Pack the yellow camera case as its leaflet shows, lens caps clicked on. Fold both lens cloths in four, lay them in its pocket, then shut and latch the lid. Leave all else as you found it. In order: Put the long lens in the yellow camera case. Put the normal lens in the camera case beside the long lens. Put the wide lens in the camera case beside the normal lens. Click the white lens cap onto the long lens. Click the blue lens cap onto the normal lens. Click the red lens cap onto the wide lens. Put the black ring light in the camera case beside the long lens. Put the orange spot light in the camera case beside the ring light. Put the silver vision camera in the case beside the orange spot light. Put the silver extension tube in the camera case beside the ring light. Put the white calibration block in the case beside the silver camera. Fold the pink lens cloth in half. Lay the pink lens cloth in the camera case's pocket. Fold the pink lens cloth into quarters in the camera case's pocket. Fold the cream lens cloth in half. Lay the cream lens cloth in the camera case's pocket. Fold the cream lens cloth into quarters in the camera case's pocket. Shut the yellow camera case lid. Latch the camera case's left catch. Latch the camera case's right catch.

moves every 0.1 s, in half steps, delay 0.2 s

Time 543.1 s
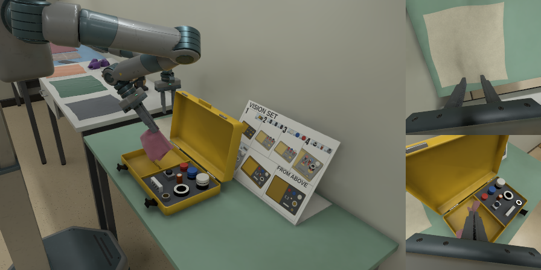C528 R459645532555582487477500403003e490555506 L459674640500600500414500448043e377582647

R456468564500468500500e479474566
R455478568500466500500
R453484569500466500500
R453486572500466500500
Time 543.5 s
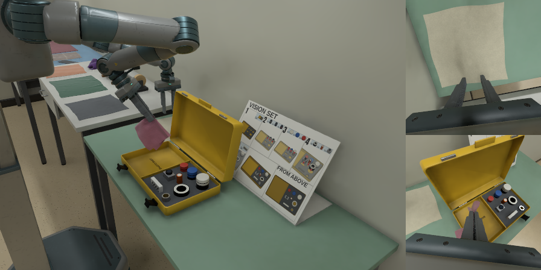C528 R454637540557582495491500400003e488549516 L459674640500600500414500448043e377582647

R452490570503464500500
R452492570503464500500
R452500570501468502500
R453506569500476500500
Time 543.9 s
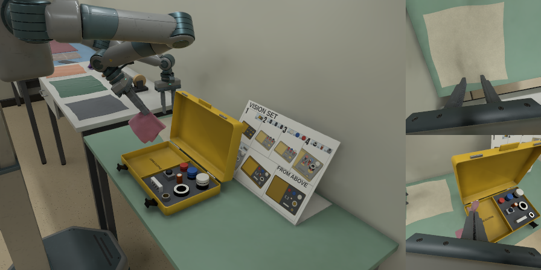C528 R447635552557582505510500400003e483547527 L459674640500600500414500448043e377582647

R455516568500484500500
R456522567500488500500
R458530563501488502500
R463538556501488502500
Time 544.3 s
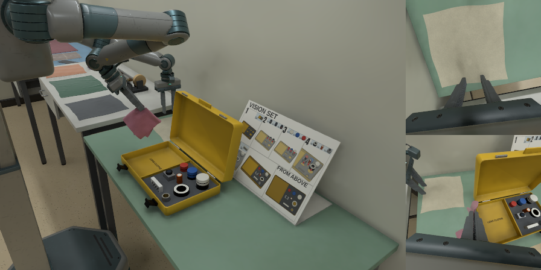C528 R440636563555582514524500403003e478547536 L459674640500600500414500448043e377582647

R476548537503490500500
R493558511
R509564485
R519566469500498500500
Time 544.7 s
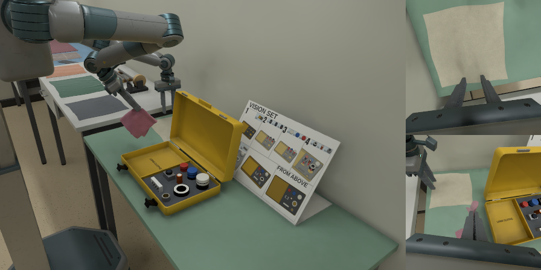C528 R435642572554582517530500405003e472553543 L459674640500600500414500448043e377582647

R526562459
R531556452500500500500
R535548445500502500500
R537540441500504500500
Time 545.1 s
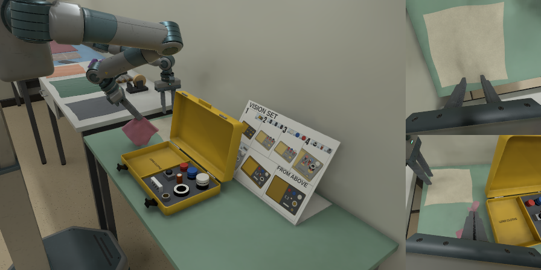C528 R437651569554582518531500405003e473558540 L459674640500600500414500448043e377582647

R542532437500506500500
R542528435500506500500
R539526437500506500500
R534522444
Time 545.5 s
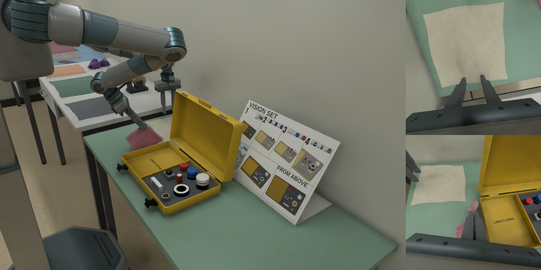C528 R444659560555582517529500404003e478562530 L459674640500600500414500448043e377582647

R527516454500504500500
R520512468
R514506479
hold
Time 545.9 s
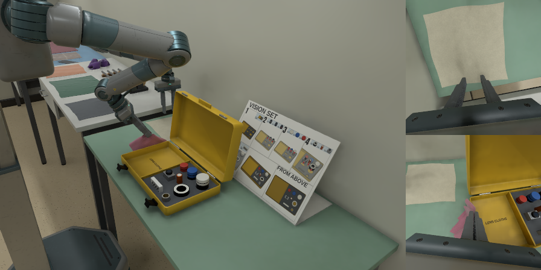C528 R449663552555582516527501404003e482563523 L459674640500600500414500448043e377582647

hold
hold
hold
R499500496
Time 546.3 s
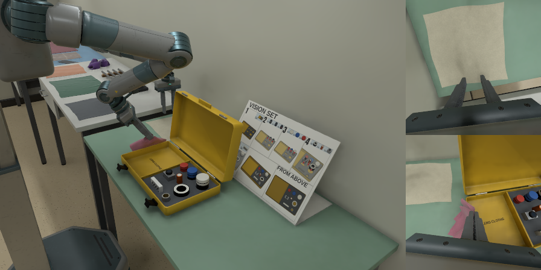C528 R451663550555582515526500404003e482563522 L459674640500600500414500448043e377582647

R502502493e503494500
R507504487500502500500
R510504481
R514506473499504498500e512512464
R516508466499504498500e517522445
R518510462499504498500e518524439
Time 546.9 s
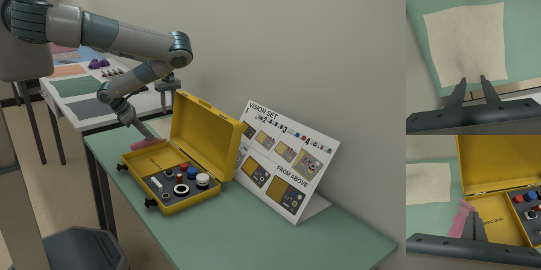C528 R452664548555582515526500403003e483563521 L459674640500600500414500448043e377582647

R520510461502504499500e515516446
R520510461502506499500
R518508459500508500500
R517508461500510500500
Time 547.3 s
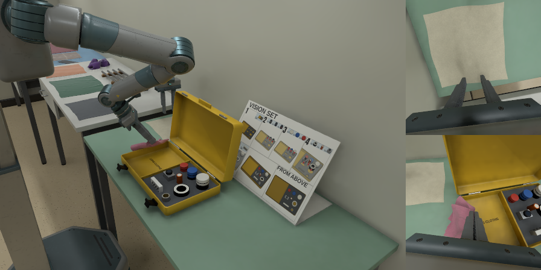C528 R455666542556582513523500403003e485567511 L459674640500600500414500448043e377582647

R516506459500510500500
R514506457500510500500e511512447
R514506457500510500500e509520436
R512504461500508500500e509518438
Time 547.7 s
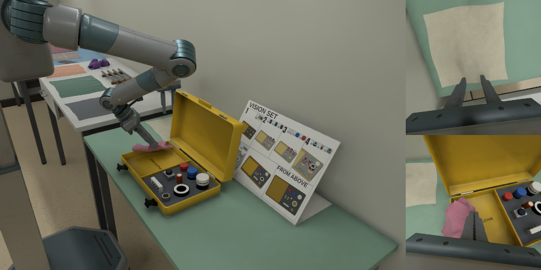C528 R458667536556582511518500402003e487567505 L459674640500600500414500448043e377582647

R511504466500508500500
R507502474
R505502481499504498500
hold
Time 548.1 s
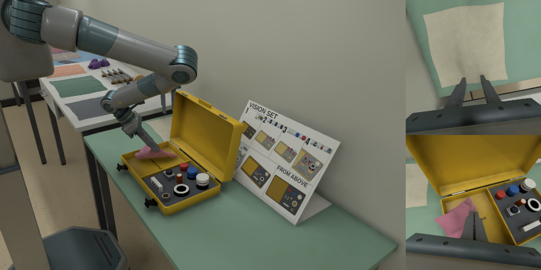C528 R460668531557582508514500401003e488570497 L459674640500600500414500448043e377582647

hold
R499498498
hold
hold
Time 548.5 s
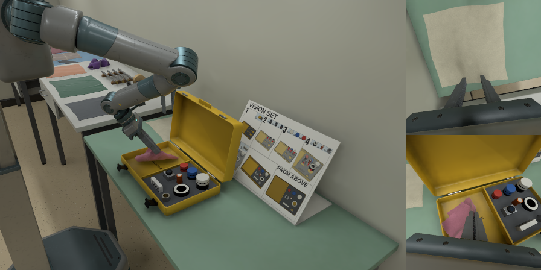C528 R461669529557582507512499401003e488570496 L459674640500600500414500448043e377582648

R497498497500502500500
R497500493500506500500
R496502485501510502500
R495504478500514500500
R493506469500518500500
R491508464500522500500
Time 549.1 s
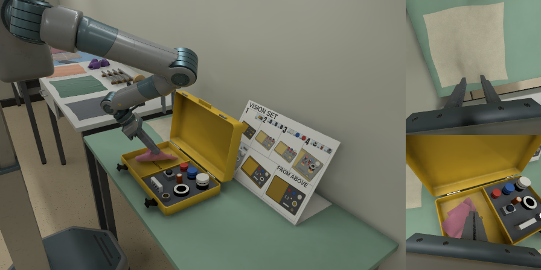C528 R460669528557582505509500400003e488571495 L459674640500600500414500448043e377582648

R490510459502524499500
R489512458502526499500
R489512458503526500500
R486514457503526500500
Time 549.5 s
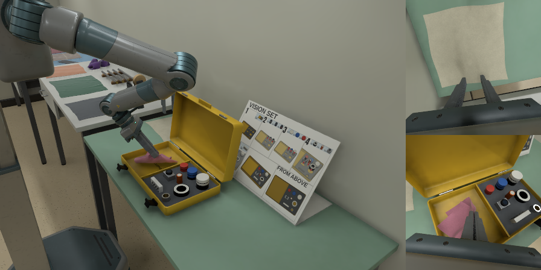C528 R460670523557582500499500400003e488574493 L459674640500600500414500448043e377582648

R486514460506524501500
R484514461508522501500
R484514464513520500500
R482516465513518500500
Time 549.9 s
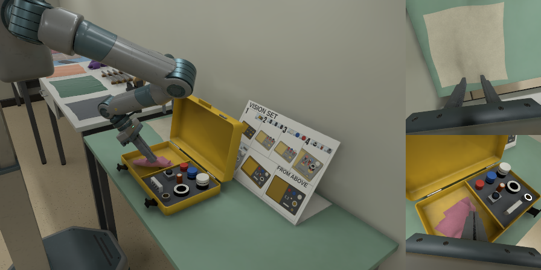C528 R458673516556582492484502401003e486579487 L459674640500600500414500448043e377582647

R482516465513518500500
R482516468513518500500
R484514471512516498500
R485514476510514500500
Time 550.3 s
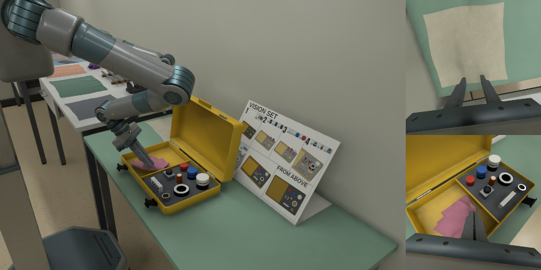C528 R455676511555583492474508404003e485583481 L459674640500600500414500448043e377582647

R489510480507510499500
R491506486506508501500
hold
hold
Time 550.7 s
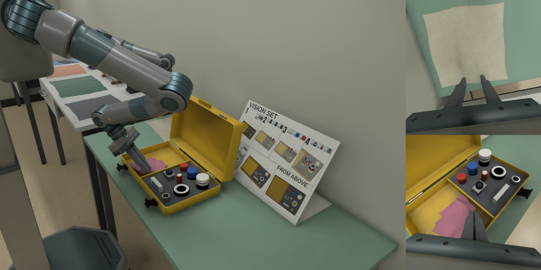C528 R454678507555583493468513406003e484585478 L459674640500600500414500448043e377582647

R496500498
hold
hold
hold
R499498498500500500510
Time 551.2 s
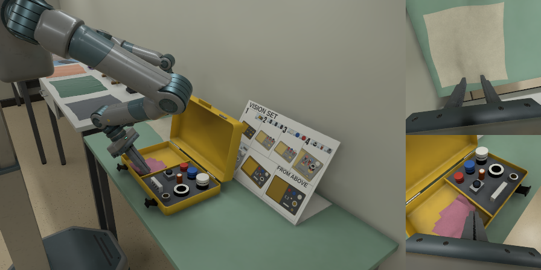C528 R453678506555583493466514407003e483586476 L459674640500600500414500448043e377582647

R499498498500500500506
R499496498
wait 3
R498496501499500498509
R496490501
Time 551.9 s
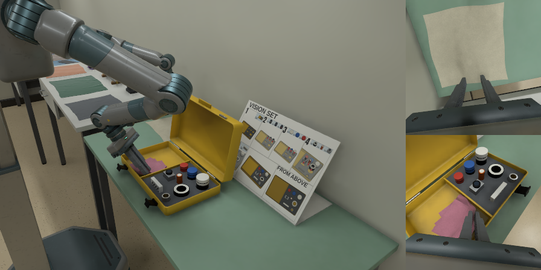C528 R453678506555583493466514407008e483585476 L459674640500600500414500448043e377582647

R490482503500500500510
R482468507
R476456509
R475452517501502504500
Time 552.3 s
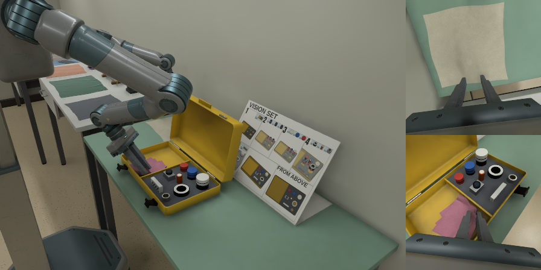C528 R452676507555583493466514407018e484585477 L459674640500600500414500448043e377582647

R477456526502504512500
R485464535502506522500
R491474543503508529500
R496480549505510535500
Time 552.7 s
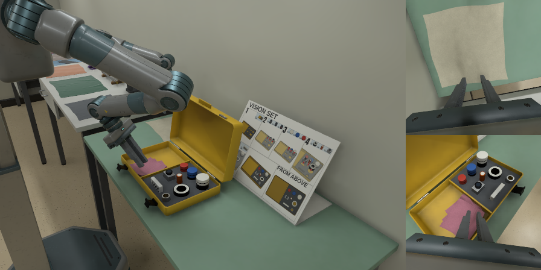C528 R449669510550586492464513408018e485583478 L459674640500600500414500448043e377582647

R497482554505512537500
R497482554505512537500
R497482554505512537500e523438484
R496484549505510535500
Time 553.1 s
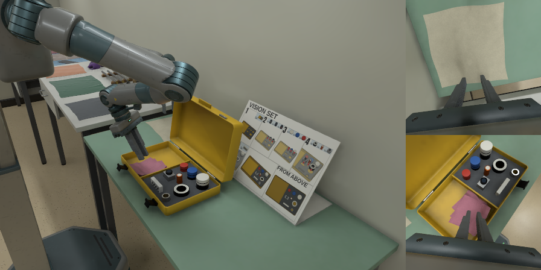C528 R449667517535593492458508410018e488576476 L459674640500600500414500448043e377582647

R498486542504508530500
R498488533503506523500
R499490524503506516500
R497492513
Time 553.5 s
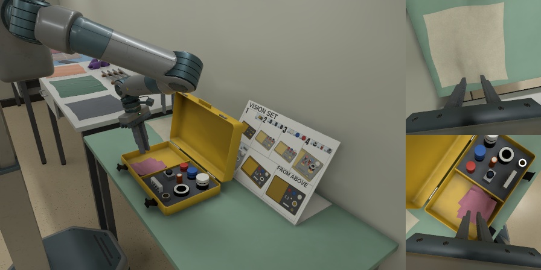C528 R449665524518598492452501412018e491568474 L459674640500600500414500448043e377582647

hold
R497496503501500502500
hold
hold
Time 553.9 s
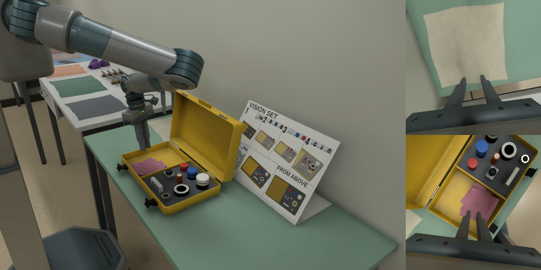C528 R449664526512599492450500413018e492565473 L459674640500600500414500448043e377582647

hold
R498504501
R498510501501500502500
R497520503503498503500
R497528505504498505497
R496538508505496509500
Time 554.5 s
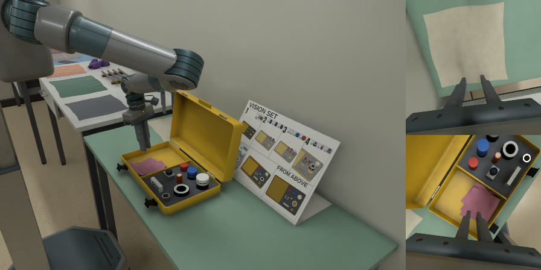C528 R449665527511599493450500413018e492566472 L459674640500600500414500448043e377582647

R496546511506496511500
R497550513507496512500
R497552513507496512500
R496548511508496509500
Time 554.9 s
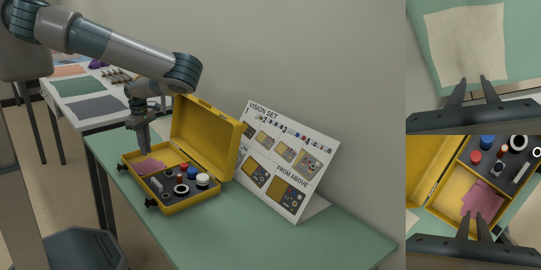C528 R449671528507600495452500412015e491568471 L459674640500600500414500448043e377582647

R498542510506496508500e494512499
R496532508505496506500
R497522505
R497512505503498503497
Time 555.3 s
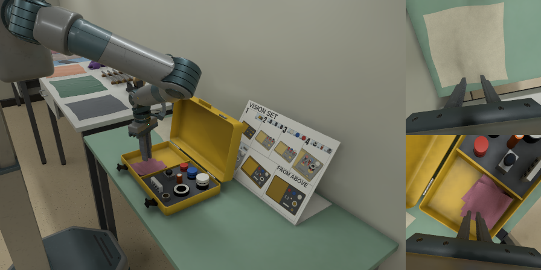C528 R448679530502600499454500411015e490571469 L459673640500600500414500448043e377582647

R497504503
hold
hold
hold
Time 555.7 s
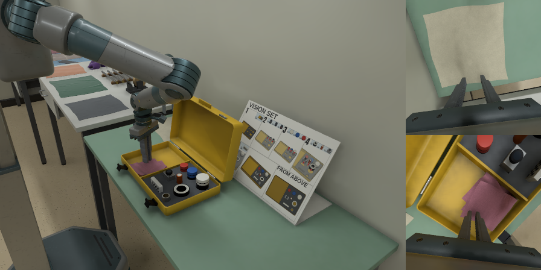C528 R448681531500600500455500411012e489571470 L459674640500600500414500448043e377582647

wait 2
R499500498
hold
R499502498
R497502500
R497502500
R497502500
R497502500
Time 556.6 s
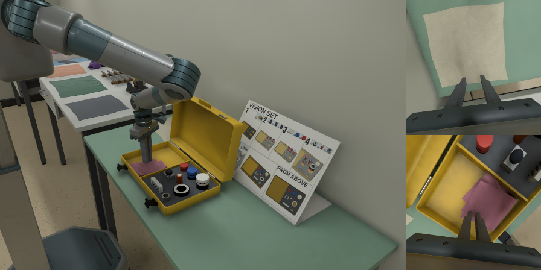C528 R448681530500600500455500411012e489572469 L459674640500600500414500448043e377582647

R500502500
R506502501
R508502501
R513502500
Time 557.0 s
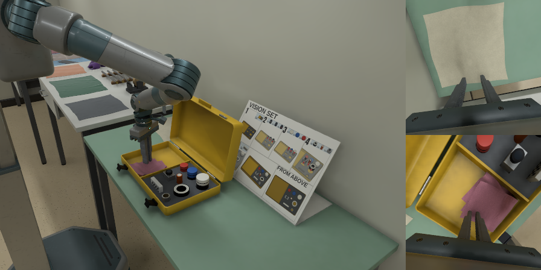C528 R448682530500600500455500411012e489572469 L459674640500600500414500448043e377582647

R513502500
R514500499
R514500499
R517500499
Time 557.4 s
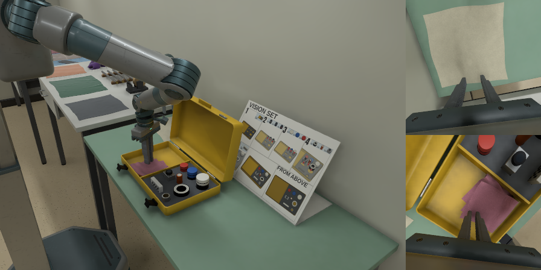C528 R450682531500600500455500411012e489571469 L459674640500600500414500448043e377582647

R517500499
R517500499
hold
R507502499
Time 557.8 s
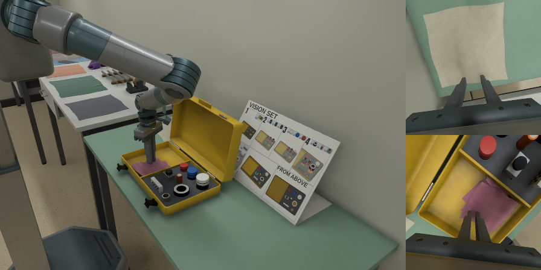C528 R453682531500600500455500411012e490570468 L459674640500600500414500448043e377582647

hold
hold
hold
hold
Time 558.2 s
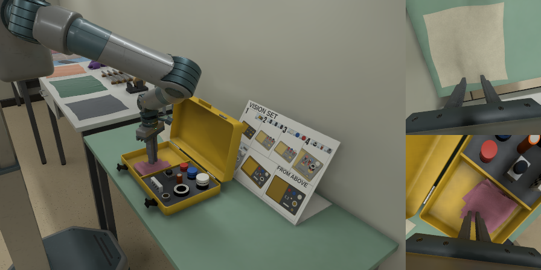C528 R454682531500600500455500411012e490570468 L459674640500600500414500448043e377582647

R495500504
R493500511
R490500516
R490502519
R487502519
R487500519
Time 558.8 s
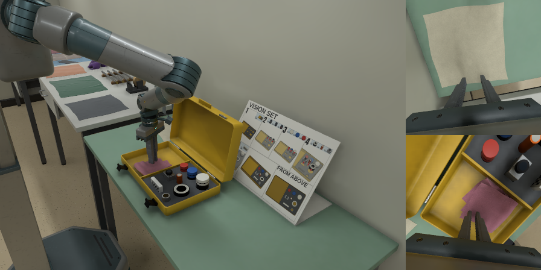C528 R454682532500600500455500411012e490570469 L459674640500600500414500448043e377582647

R485500520
R487500519
R490502513
hold
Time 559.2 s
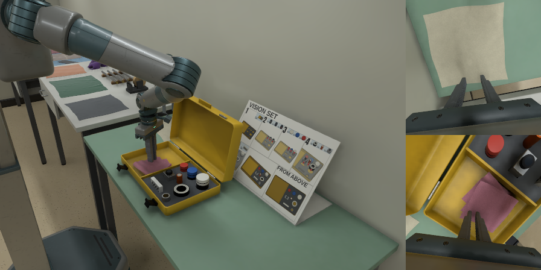C528 R452682535500600500455500411012e490572473 L459674640500600500414500448043e377582647

hold
R496500501
hold
hold
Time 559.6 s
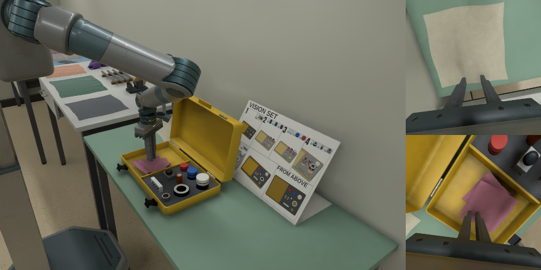C528 R452682537500600500455500411012e489572474 L459674640500600500414500448043e377582647

R496494501
R497486500
R498476501500496500500
R501468502500492500503
R503470500500480500500
R503476500500468500503
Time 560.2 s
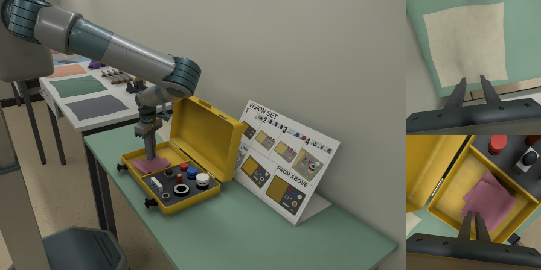C528 R452680537500600500456500410013e490570474 L459674640500600500414500448043e377582647

R503482500500460500500
R503486500500454500503
R504488502500454500500
R504490502500452500500e509472521
